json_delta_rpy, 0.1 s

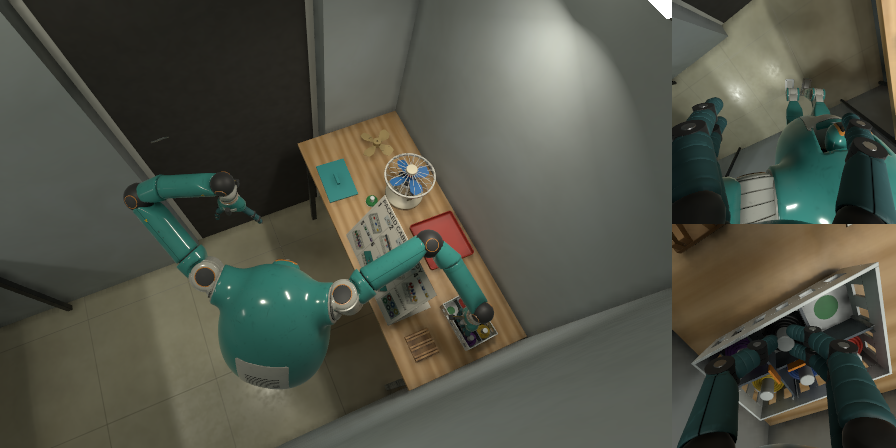R 114 -693 48, 4 0 -100, 98 18 4, 9, tips 0 -14 144, 12 11 146, -12 12 146. L 277 180 348, -1 0 -100, 0 -100 0, 126, tips 0 75 145, 12 -74 147, -12 -74 147. Base. Camera -266 -241 1681, 40 6 -92, 17 -99 1

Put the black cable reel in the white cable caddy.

{"right": {"grip": 0.00, "thumb": {"thumb_x": 0.0, "thumb_y": -8.0, "thumb_z": 4.0}, "index": {"index_x": 0.0, "index_y": 5.9, "index_z": 2.9}, "middle": {"middle_x": 0.0, "middle_y": 6.0, "middle_z": 2.9}}}
